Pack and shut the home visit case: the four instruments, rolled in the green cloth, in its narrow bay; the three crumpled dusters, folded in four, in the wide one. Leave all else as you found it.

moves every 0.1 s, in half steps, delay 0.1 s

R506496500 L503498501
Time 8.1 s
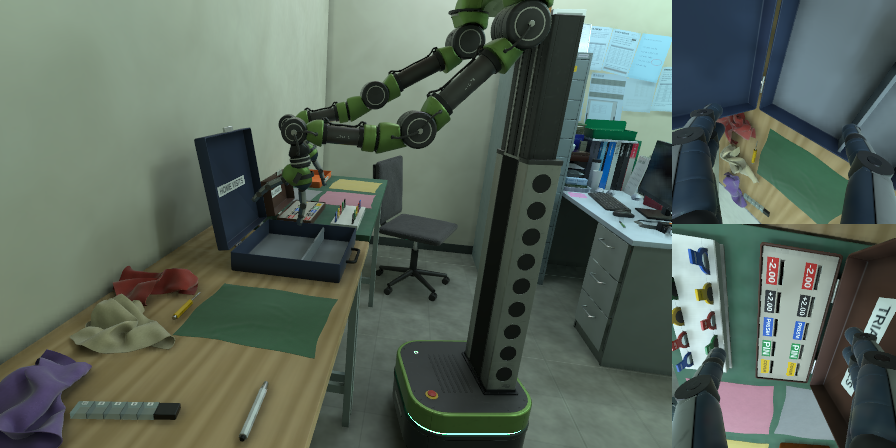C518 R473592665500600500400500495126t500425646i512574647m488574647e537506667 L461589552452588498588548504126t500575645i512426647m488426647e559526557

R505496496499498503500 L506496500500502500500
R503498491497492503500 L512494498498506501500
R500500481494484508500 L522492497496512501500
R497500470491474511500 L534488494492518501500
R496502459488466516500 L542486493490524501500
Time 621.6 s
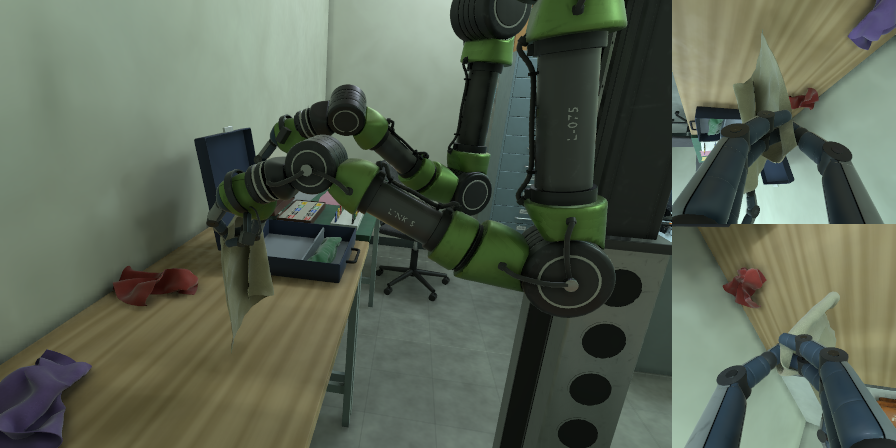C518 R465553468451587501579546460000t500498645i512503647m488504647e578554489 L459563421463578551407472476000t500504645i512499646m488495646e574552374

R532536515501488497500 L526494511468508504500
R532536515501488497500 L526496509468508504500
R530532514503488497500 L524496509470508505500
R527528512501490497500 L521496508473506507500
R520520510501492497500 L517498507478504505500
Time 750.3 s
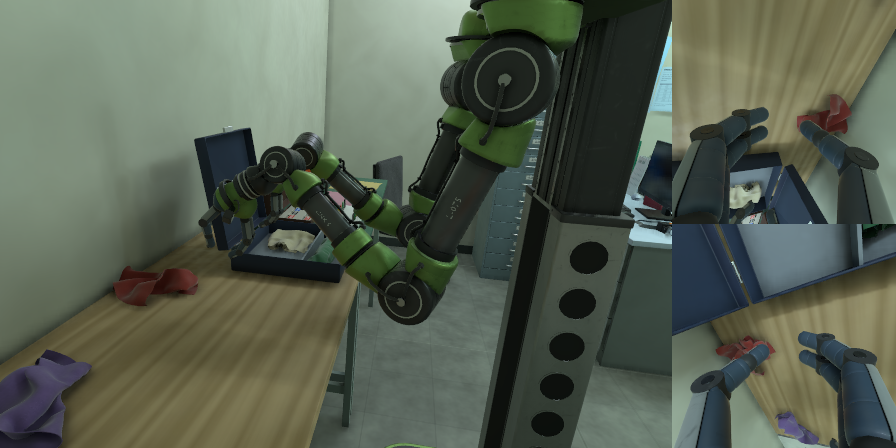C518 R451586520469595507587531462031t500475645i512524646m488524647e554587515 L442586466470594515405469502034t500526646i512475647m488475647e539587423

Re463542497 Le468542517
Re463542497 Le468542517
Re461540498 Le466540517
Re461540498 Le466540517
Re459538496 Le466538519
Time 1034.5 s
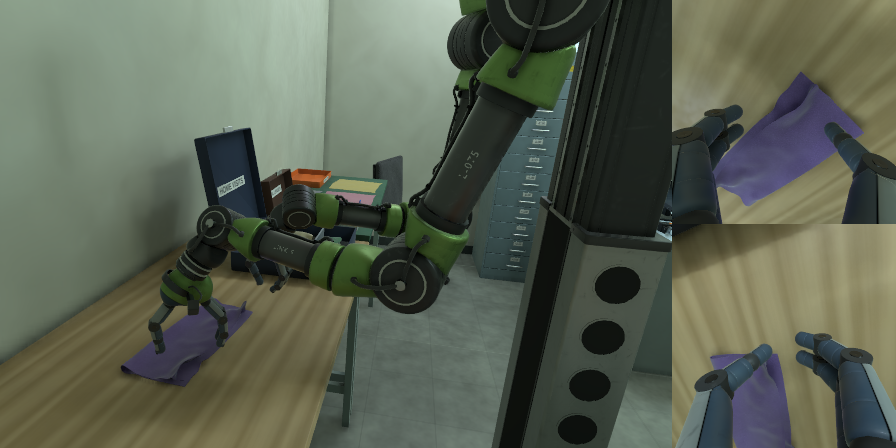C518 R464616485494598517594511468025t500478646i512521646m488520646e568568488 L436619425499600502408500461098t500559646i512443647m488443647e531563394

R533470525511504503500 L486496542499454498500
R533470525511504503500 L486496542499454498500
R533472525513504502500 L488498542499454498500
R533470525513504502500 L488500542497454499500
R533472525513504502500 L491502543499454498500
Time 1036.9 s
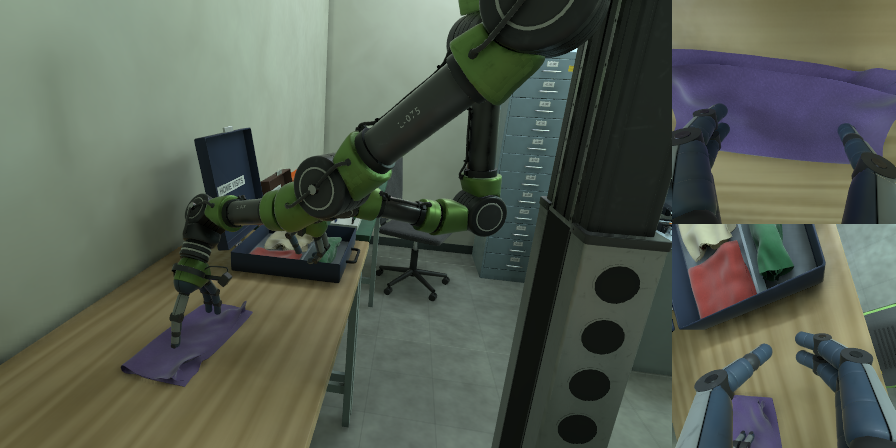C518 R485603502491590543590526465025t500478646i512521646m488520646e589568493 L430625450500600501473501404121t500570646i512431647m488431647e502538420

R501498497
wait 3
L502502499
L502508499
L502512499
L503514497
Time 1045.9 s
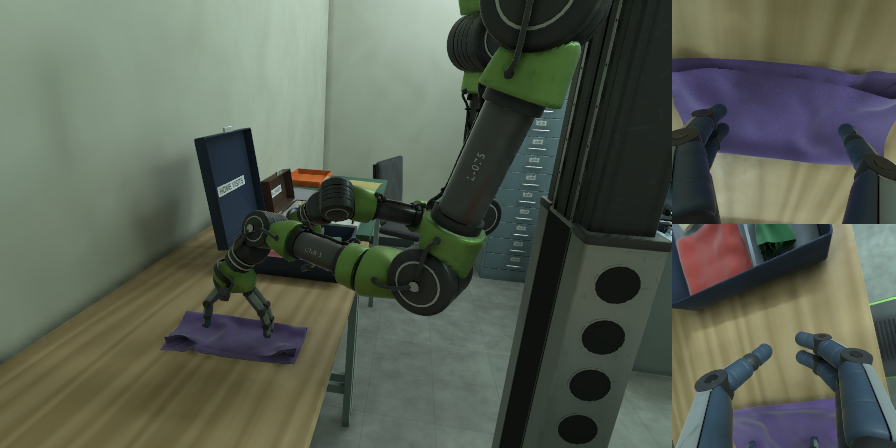C518 R481605495490592538592523468025t500478646i512521646m488520646e585568493 L453625449502600501401501515122t500570645i512431646m488431646e539565395

R494502489496498499500t500483500i500517500m500517500 L503498497502500499500t500487500i500513500m500512500
R487506479491494499500m500517500 L503498495t500487500i500512500m500512500
R476512466485490499500t500489500 L503498491504498499500t500488500i500512500m500512500
R464520453478486497500 L502498487504498499500t500487500i500512500m500512500
R454526441473484496500 L503496484504498499500t500487500i500512500m500512500
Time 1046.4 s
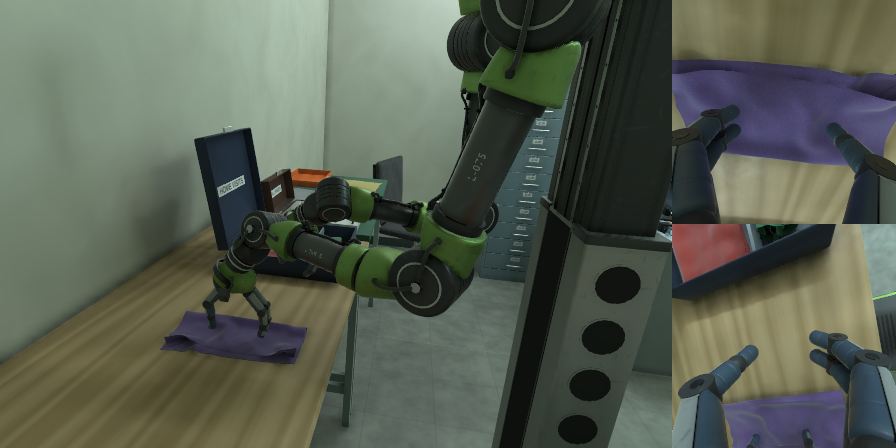C518 R479607491490594532593520470058t500462646i512536646m488537646e583568492 L453624448502600502401502514091t500554645i512446647m488446647e540565395

R448530437471484495500 L503496482504498499500t500488500i500512500m500512500
R445530432468482493500i500501500 L505494482506498498500t500497500i500503500m500503500
R447530431467484494500 L505496482506498498500t500486499i500511500m500511500
R447530431467484494500 L505496482506498498500t500497500i500505500m500505500
R450530434468484493500 L503496482506498500500t500487498i500510499m500510499
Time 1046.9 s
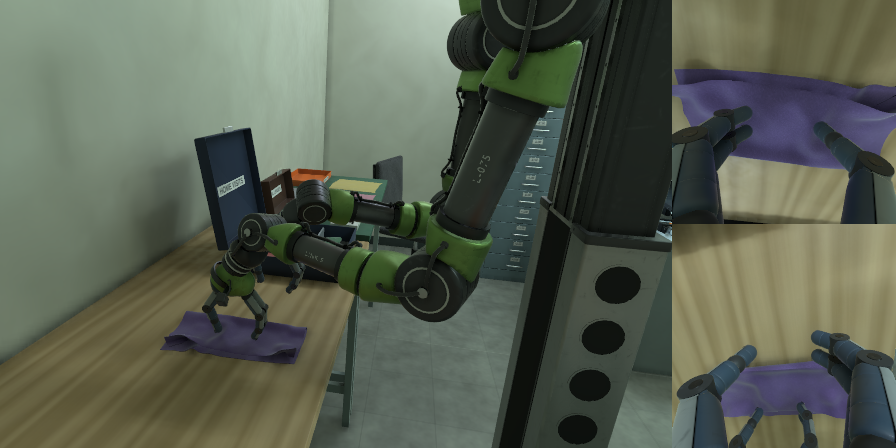C518 R467614477493599509597509478060t500461646i512538646m488538646e572568489 L453624444503600506401503513058t500537645i512462647m488461647e542566392

R453528439472484492500 L503496482t500503500i500501500m500501500
R462528445476486491500 L505498484504498501500i500499500
R468528453482488491500 L505498484504498499500
R477528461485490492500 L505502488
R482526470490492495500 L506504492502498499500m500499500
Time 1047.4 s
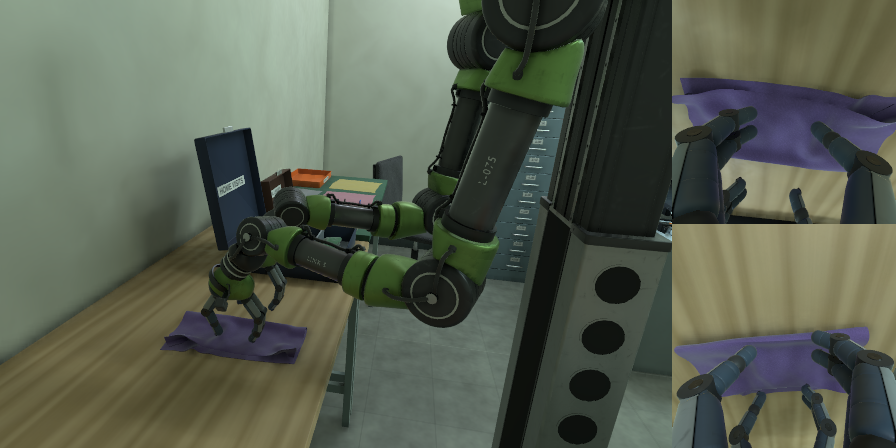C518 R459619466498600494599501486060t500461646i512538646m488538646e563567487 L454624441503600509401502512059t500539645i512463646m488463647e544567390

R488524476492494496500 L507508496
R493522485495496497500 L508510498
R497520490 L506510498
R498516494 L506510498
R501514497 L506508498
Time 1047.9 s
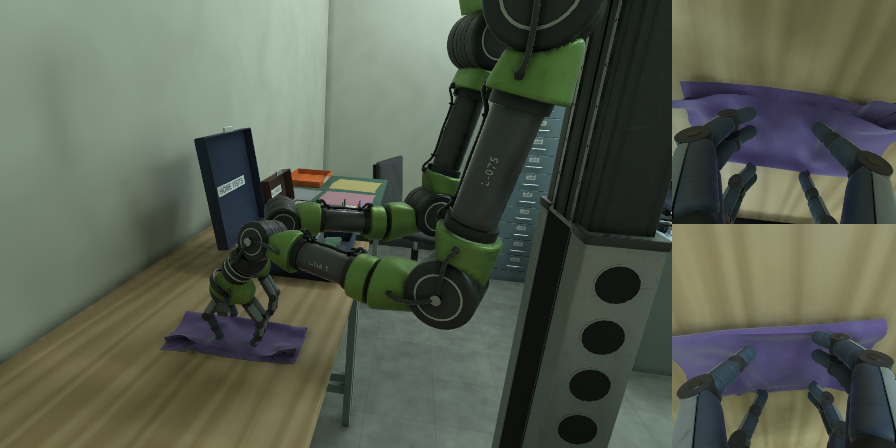C518 R457624462501599489599498490060t500461646i512538646m488538646e558566486 L454625441504599510401502511060t500539645i512462646m488462647e545567390

R502510499 L504506499
R502506499 L504504499500498500500
hold
hold
hold
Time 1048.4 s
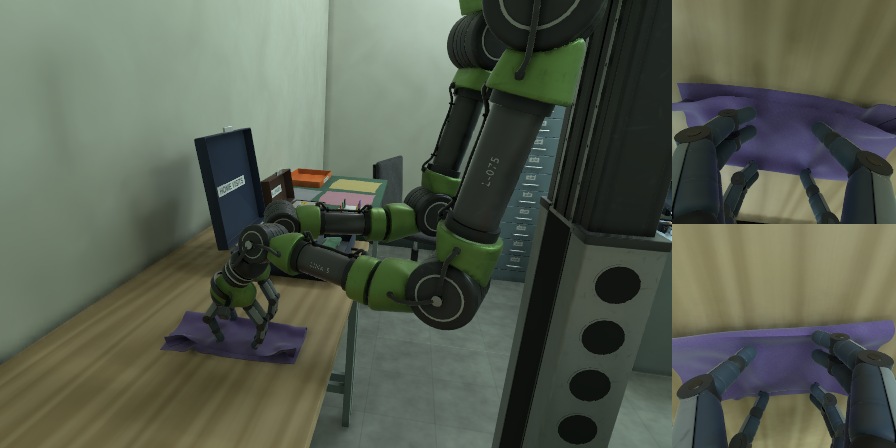C518 R457626462501599489599498490060t500461646i512538646m488538646e558566486 L455627440504599510401503510060t500539645i512462646m488462647e545567389

R501502497 L502502499
R501506497 L501506497
R501508496 L501508496
R501508496 L501508496
L501506496
R501502497
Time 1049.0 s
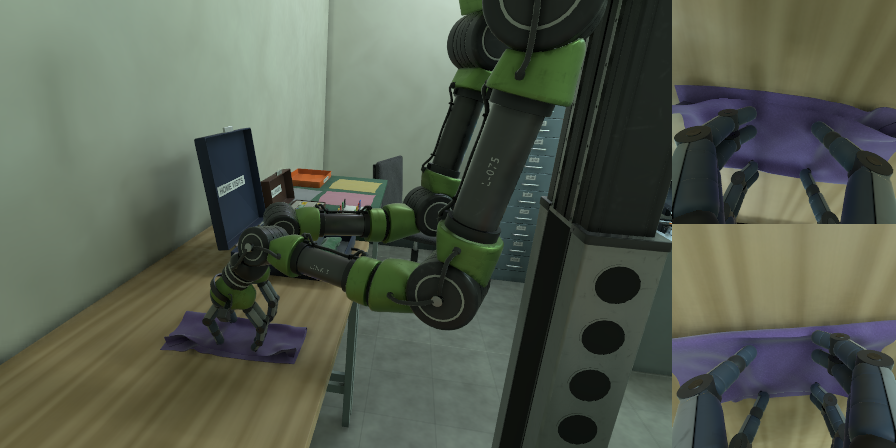C518 R457628461501599489599498490060t500461646i512538646m488538646e558566486 L455628440504599510401503510060t500539645i512462646m488462647e545567389

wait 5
L501498502
hold
hold
R502500499 L503500501
R502502499 L503504501
R502504499 L503506501
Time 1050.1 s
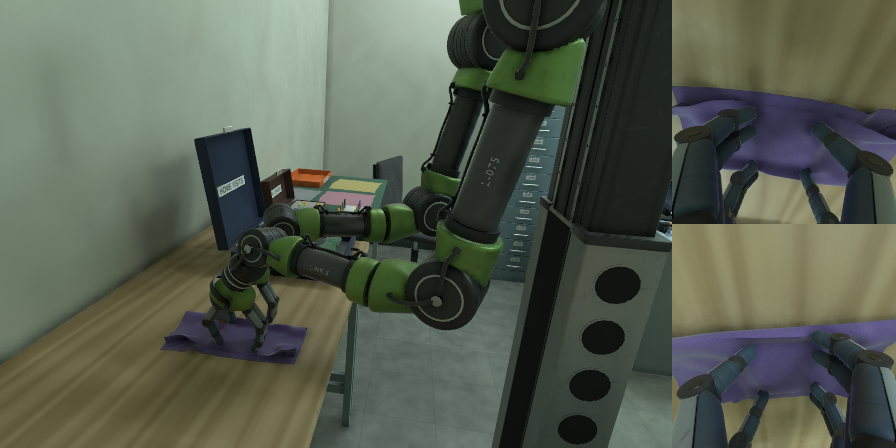C518 R457628461501599489599498490060t500461646i512538646m488538646e557566486 L455628440504599510401503510060t500539645i512462646m488462647e545567389

R502506499 L502508499
R502506499 L502506499
R502506499 L502508499
R502506499 L503508501t500500501
R502506499
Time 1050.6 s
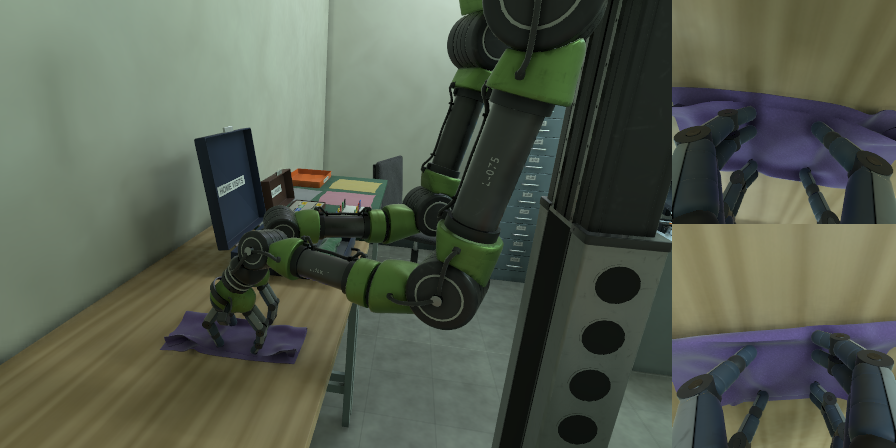C518 R457629461501599489599498490060t500461646i512538646m488538646e557566485 L455630440503599510401502510059t500539645i512462646m488462647e545567389

R501506497
R502508499 L504506499
hold
R502506499
Ri500500501 Lt500501500
Li500501501
hold
Rt500499500
hold
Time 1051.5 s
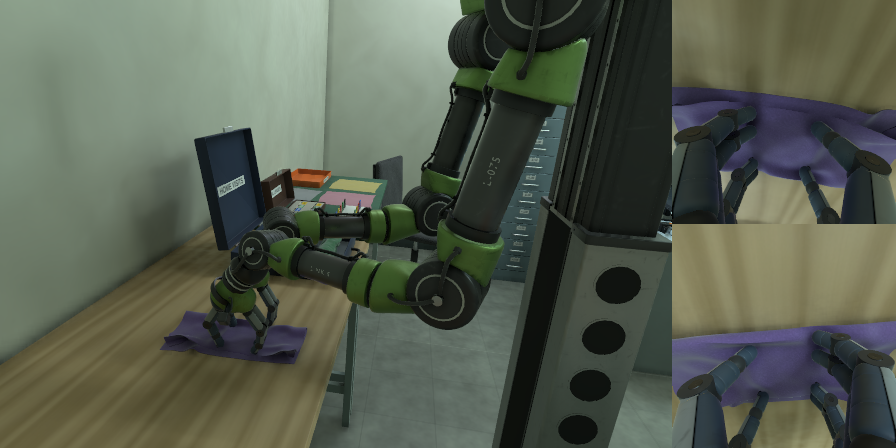C518 R456630461501599489599498490060t500461646i512538646m488538646e557566485 L455629440503599510401502510059t500539645i512462647m488462647e545567389

hold
Rt500505500i500495500m500495500 Lt500495500i500505500m500505500
R504504499
L502504499
R504504501t500505500i500495500m500495500 Lt500495500i500505500m500505500
Rt500505500i500495500m500495500 L504506499t500495500i500505500m500505500
R504506501t500505500m500495500 Lt500495500i500505500m500505500
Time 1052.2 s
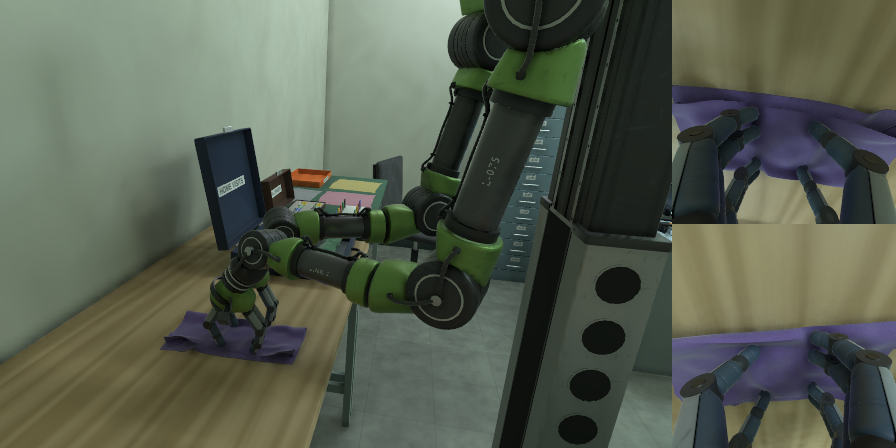C518 R456630461501599489599498490052t500465646i512536646m488533646e557566485 L454629440503599510401502510052t500535645i512465647m488467647e545567390

Rt500505500i500495500m500495500 Lt500495500i500505500m500505500
Rt500505500m500495500 Lt500495500i500505500m500505500
Rt500505500i500496501m500495500 Lt500495500i500505500m500505500
R503504501t500505500i500496501m500495500 Lt500495500i500505500m500505500
R503506501t500505500i500496500m500495500 Lt500495500i500505500m500505500
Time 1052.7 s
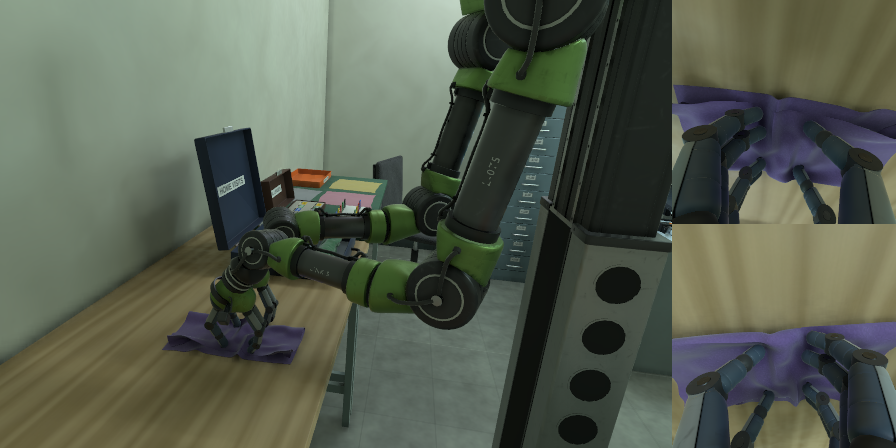C518 R457630461501599489599498490041t500471646i512532646m488526647e557566485 L454629440503599510401502510040t500529645i512469646m488474647e545567390

Rt500505500i500495500m500495500 Lt500495500i500505500m500505500
Rt500505500m500495500 Lt500495500i500505500m500505500
R503504501t500505500i500496500m500495500 Lt500495500i500505500m500505500
Rt500505500i500496500m500495500 Lt500495500m500505500
R504506501t500505500i500496500m500495500 Lt500495500i500504500m500506500
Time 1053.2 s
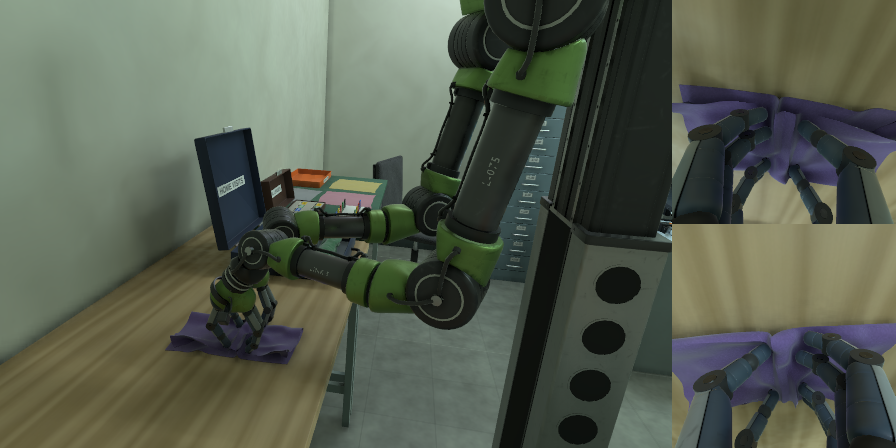C518 R456630461501599489599498490029t500478646i512529646m488519647e557566485 L454629440503599510401502510028t500523645i512474646m488480647e545567390

Rt500505500i500496500m500495500 Lt500496500i500504500
Rt500505500i500496501m500495500 Lt500496500i500504500m500506499
Rt500505500m500495500 Lt500495500i500504500m500506499
Rt500506500i500496501m500495500 Li500504500m500506499
Rt500506500i500495500m500495500 Lt500495500i500504500m500505500
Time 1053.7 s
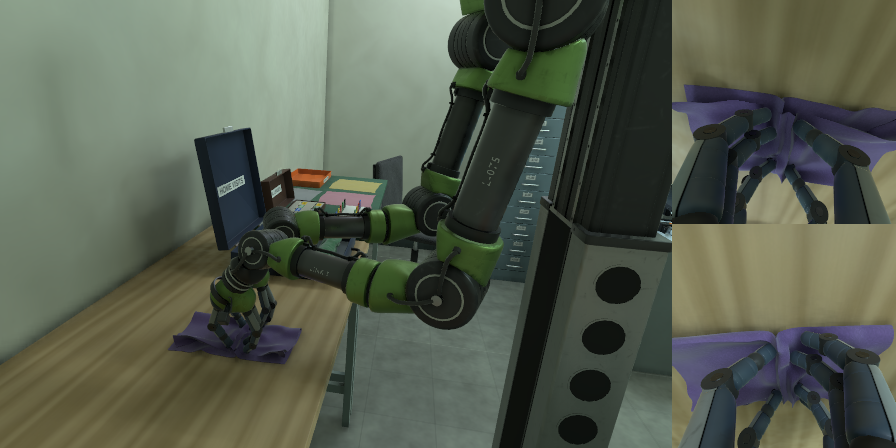C518 R457630461501599489599498490018t500484646i512526646m488512647e557566485 L455629440503599510401502510019t500518645i512478646m488486647e545567390

R503506501t500507500i500495500m500494500 Lt500495500i500504500m500505500
Rt500507499i500495500m500493499 Lt500495500i500499500m500506500
Rt500508499i500495500m500492499 Lt500495500m500507499
R504506501t500503499i500495500m500491499 Lt500494500m500507499
Rt500501499i500495500m500496498 Lt500496500m500502499
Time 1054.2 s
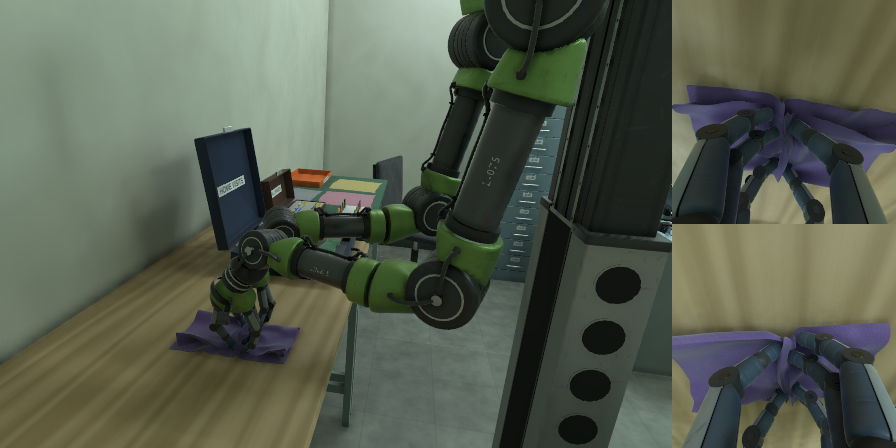C518 R456630461501599489599498490010t500489646i512522647m488510648e557566485 L455629440503599510401502510012t500514646i512480646m488489648e545567390

Ri500495500 L503506497t500488494i500509498m500512495
Ri500495500 Lt500477487i500519494m500521490
Ri500495500 Lt500470480i500525490m500528485
Ri500495500 Lt500473483
Ri500495500 Li500517492
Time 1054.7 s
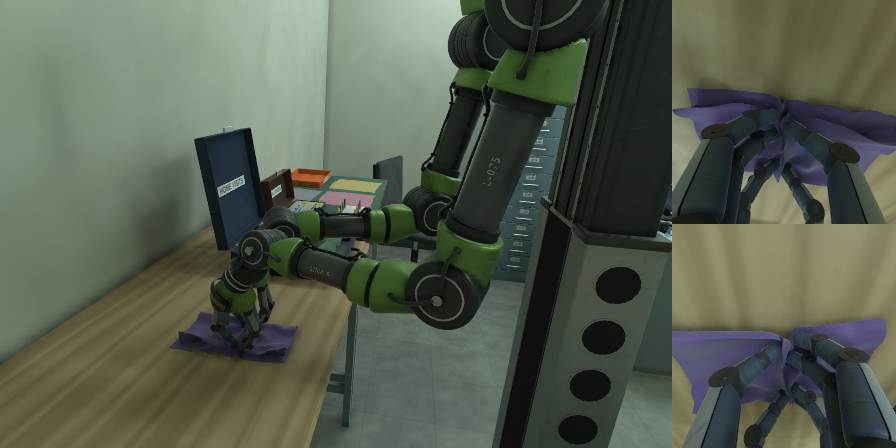C518 R457630460501599489599498490006t500489646i512517646m488508647e557566485 L455629440503599510401502510001t500507643i512488644m488491647e545567389

Ri500495500 L502506499
Ri500495500
Rt500512495i500492497m500490496
Rt500522488i500484493m500481491
Rt500530481i500478489m500474486
R503506501m500475486
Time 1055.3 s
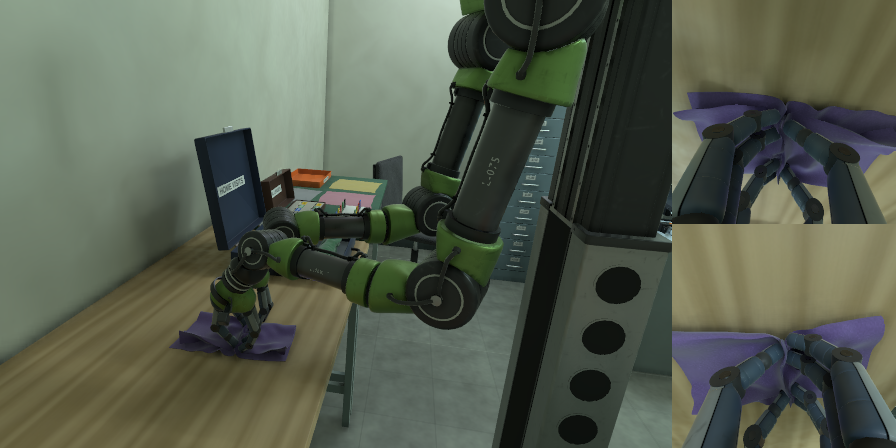C518 R456630460501599489599498490000t500492645i512510645m488507647e557566485 L455630440504599510401502510001t500507643i512488644m488491647e545567390

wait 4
R504506501
L503506497
hold
hold
R503506503
hold
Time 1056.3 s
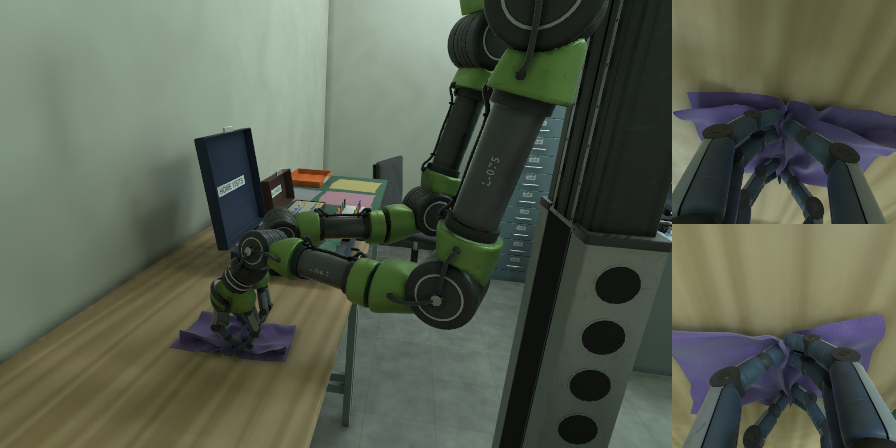C518 R456630460501599489599498490000t500493644i512509644m488507647e557566485 L455630440503599510401502510001t500507643i512488644m488491647e545567390

hold
hold
hold
L501508497
hold
L503506497
L503506497
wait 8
R505504503 L503504497
R505500503 L503500497
R505494503 L503494497
R503484503503500501500 L503486497499500503500
R503474503 L503478497
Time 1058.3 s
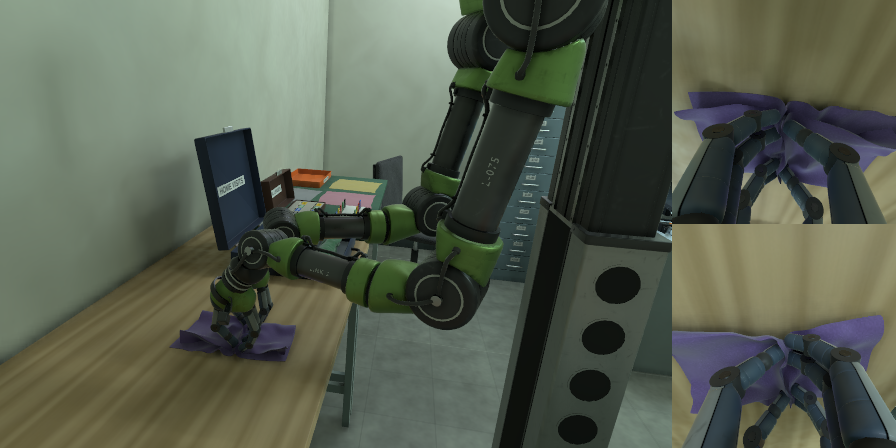C518 R457630460501599489599498490000t500493644i512509644m488507647e557566485 L455629440504599510401503510001t500507643i512488644m488491647e545567389

R505466503503500503500 L503470497499502504500
R505458503501500504500i500483492 L503462497500502506500
R503452503502500506500 L501454497
R503446503502502506500 L501448497500502506500
R503442503502502506500 L501442497500502506500i500516493
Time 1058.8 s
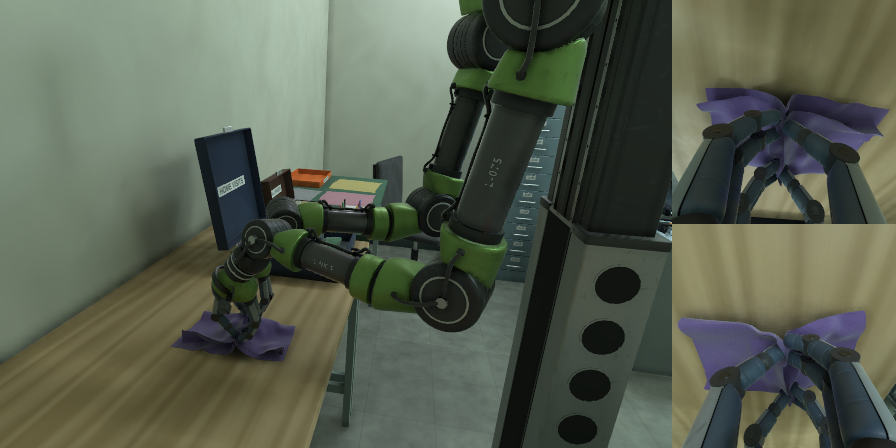C518 R457622460498599490599501490000t500493644i512508644m488507647e559566486 L455622440501599510401499511001t500507643i512488644m488491647e546567389

R505440503502502506500 L501438497501502508500
R505438503500502506500 L501436497501502508500
R505436503501504508500 L503436497501502508500
R505436503501504508500 L503436497501502508500
R505434503503504510500 L503436497501502508500
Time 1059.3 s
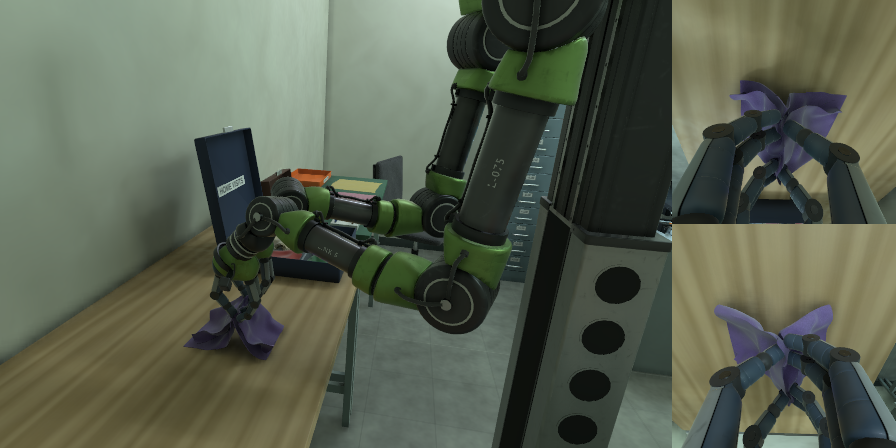C518 R457610461493599490599505488000t500493644i512508644m488507647e561567486 L454610440495599511401494512001t500507643i512488644m488491647e548568388

R505436503503504510500 L501436497501504510500
R505436503504504511500 L501436497500504513500
R505436503502504512500 L501436497500502513500
R505436503502504514500 L501436497500502513500
R505434503502502514500 L503436497502502514500
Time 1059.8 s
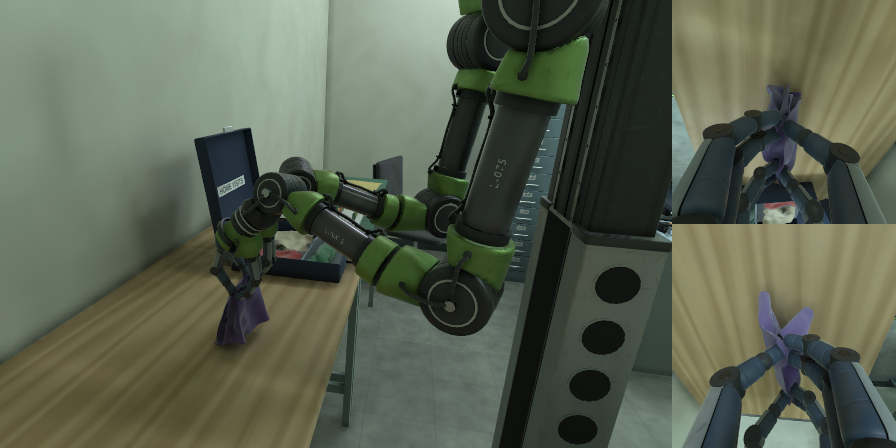C518 R457597460485598492598514485000t500493644i512508644m488507647e563567486 L454597440487598512402486514001t500507643i512488644m488491647e549568387

R505436503502502514500 L503436497502502514500
R504436501502502514500 L503436497503500516500
R504440501504502513500 L503440497500500515500
R505446503504500513500 L504448499500500515500
R505458503504500511500 L504460499501500510500
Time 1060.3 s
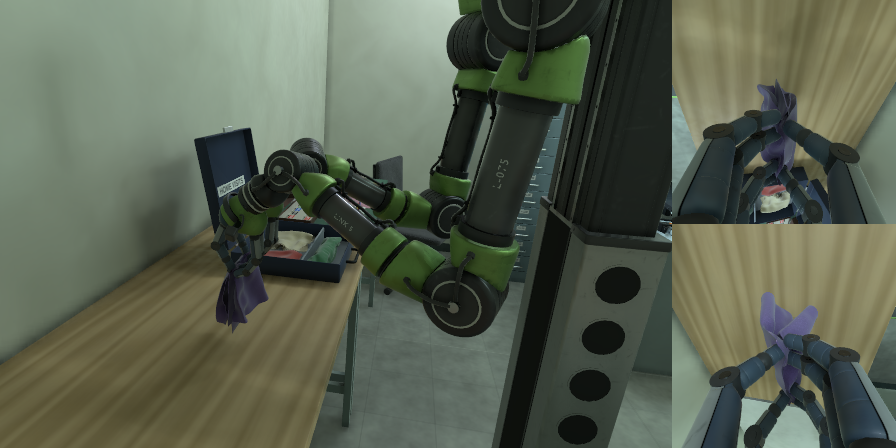C518 R458586460476597493596522484000t500493644i512508644m488507647e564567486 L454585440479597514404477515000t500507643i512488644m488491647e551568387

R503470503 L504472499501500508500
L501482497
R503492501501500502500
hold
hold
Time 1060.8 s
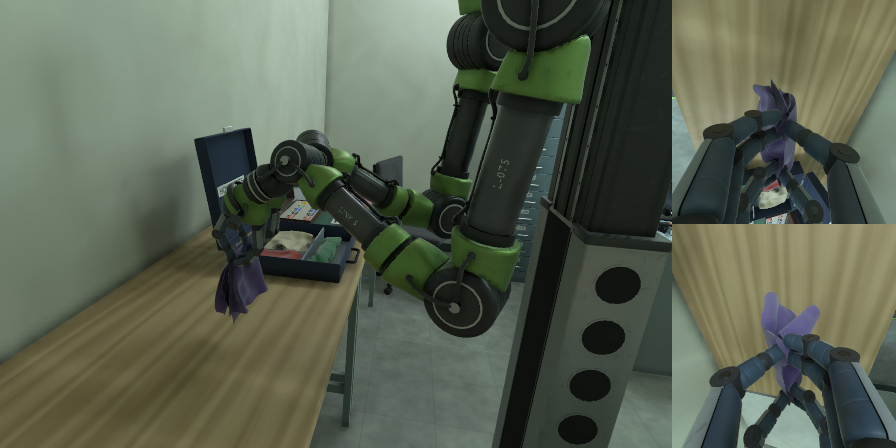C518 R458581460472596494595527485000t500493644i512508644m488507647e565567486 L454581440475596514405473515000t500507643i512489644m488491647e551568386

hold
hold
hold
hold
hold
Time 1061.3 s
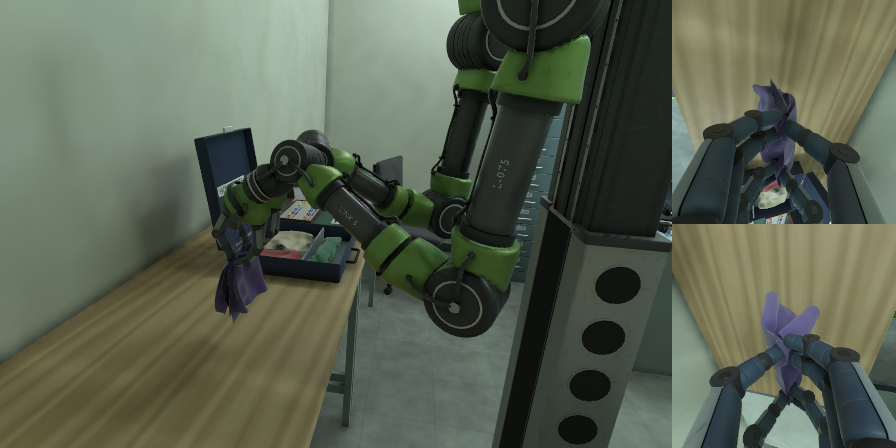C518 R458581460472596494595527485000t500493644i512508644m488507647e565567486 L454581440475596514405473515000t500507643i512489644m488491647e551568386

hold
hold
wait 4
R503496503 L501496497
R503486503e500488500 L501488497e500488500
R503472501e500474500 L501472497e500474500
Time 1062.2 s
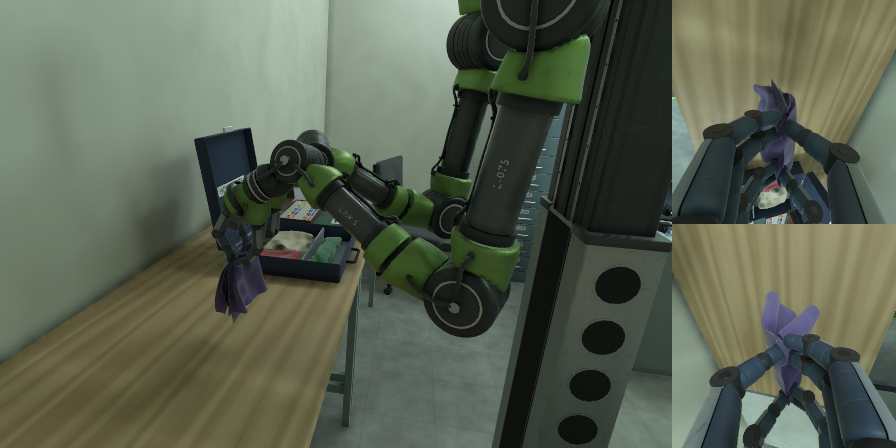C518 R458581461472596494595527485000t500493644i512508644m488507647e565567486 L454581440475596514405473515000t500507643i512489644m488491647e551568387

R501460502e500460500 L501460497e500460500
R503460501e500460500 L503458497e500460500
R503470501e500470500 L503470497e500470500
hold
hold
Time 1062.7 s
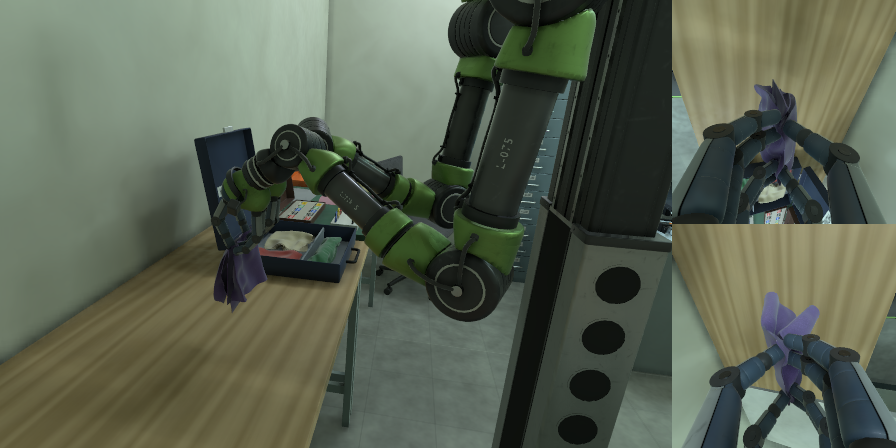C518 R458574460472596494595527485000t500493644i512508644m488507647e565561486 L454574440475596514405473515000t500507643i512489644m488491647e551562386

hold
hold
hold
R503498503 B500497500
B500490500
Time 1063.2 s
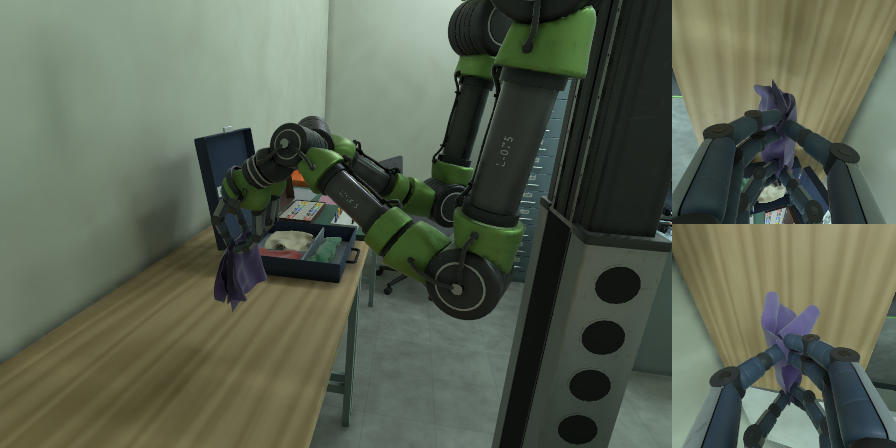C518 R458574460472596494595527485000t500493644i512508644m488507647e565561486 L454574440475596514405473515000t500507643i512489644m488491647e551561386

B500480500
B500470500
B500461501
B501453501
B501446501
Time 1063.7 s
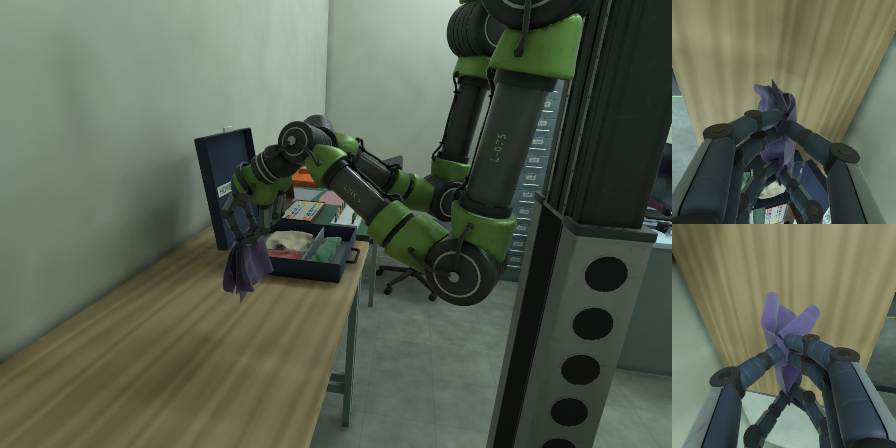C518 R460574473472596494595527485000t500493644i512508644m488507647e567561497 L457574453475596514405473514000t500507643i512489644m488491647e553561398

B500440500
B500435500
B500431501
B501429501
B500428501
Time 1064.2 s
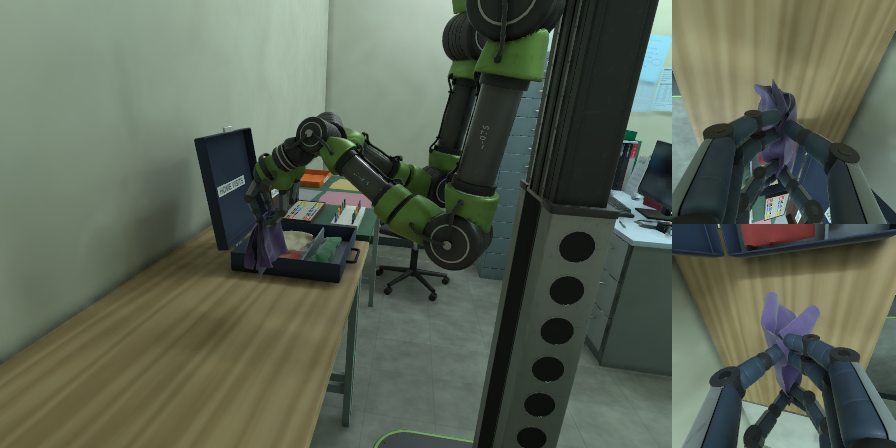C518 R465574505472596494595527485000t500493644i512508644m488507647e572561528 L462574485475596514405473514000t500507643i512489644m488491647e558561428

B501429500
B500431501
B501435501
B500440501
B500446500
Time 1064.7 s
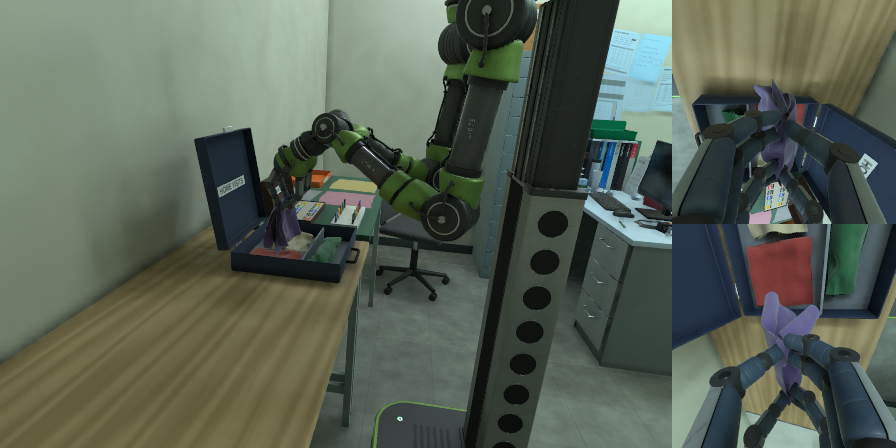C518 R471574543472596494595527485000t500493644i512508644m488507647e578561569 L468574523475596514405473514000t500507643i512489644m488491647e565561469

B500453500
B500461500
B500469500
B500479500
B501489501
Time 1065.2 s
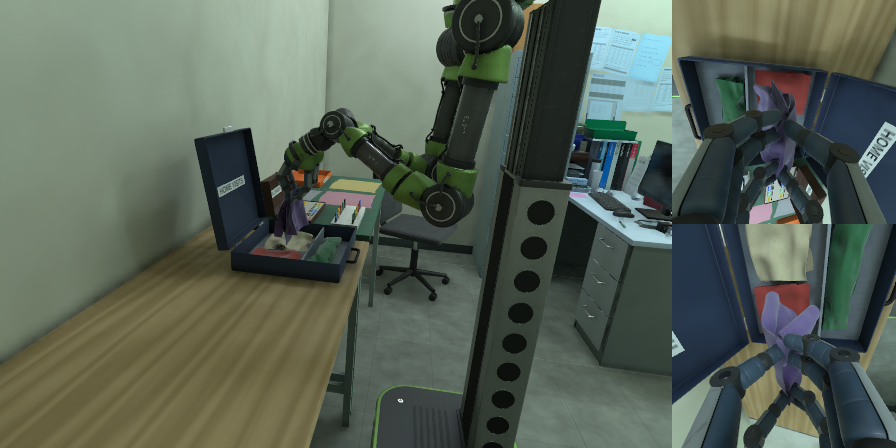C518 R474574561472596494595527485000t500493644i512508644m488507647e581561585 L471574541475596514405473514000t500507643i512489644m488491647e568561485

hold
hold
hold
hold
hold
